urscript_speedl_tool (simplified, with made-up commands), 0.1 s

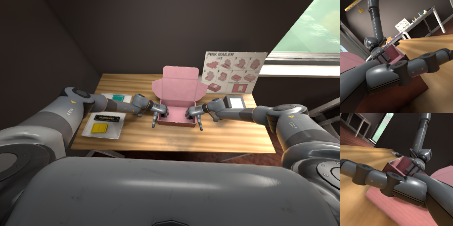R 137 739 359, -28 96 -1, -96 -28 -2, 15, tips 122 2 48, 23 33 95, 6 35 93, -12 32 90. L -36 733 370, 30 95 -6, -94 31 11, 9, tips 121 -7 54, 23 -32 95, 6 -34 94, -12 -32 90. Base. Head 3 61. Camera 1540, 0 88 48, 100 0 0

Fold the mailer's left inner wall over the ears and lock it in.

right: speedl(in_tool([0.000, 0.000, 0.000, -0.01, -0.02, 0.00]), a=5)
right: rq_move(217)
right: set_thumb([0.000, 0.000, 0.000])
right: set_index([0.000, 0.000, 0.000])
right: set_middle([0.000, 0.000, 0.000])
right: set_ring([0.000, 0.000, 0.000])
left: speedl(in_tool([-0.001, 0.003, 0.013, 0.00, 0.00, 0.00]), a=5)
left: rq_move(230)
left: set_thumb([0.000, 0.000, 0.000])
left: set_index([-0.001, -0.009, 0.001])
left: set_middle([0.000, 0.000, 0.000])
left: set_ring([0.000, 0.000, 0.000])
set_base([0.000, 0.000, 0.00])
set_head([0.00, 0.00])
